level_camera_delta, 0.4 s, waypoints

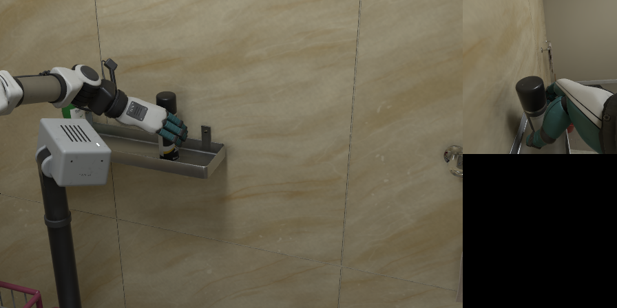R -158 811 1594, 33 75 58, 87 0 -49, 71, tips 15 4 124, 21 90 125, 4 90 125, -12 91 122. Camera 1944, -1 48 88, 100 1 0

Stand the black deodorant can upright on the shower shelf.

R475469453500500500525t500487500i500513500m500513500r500511500
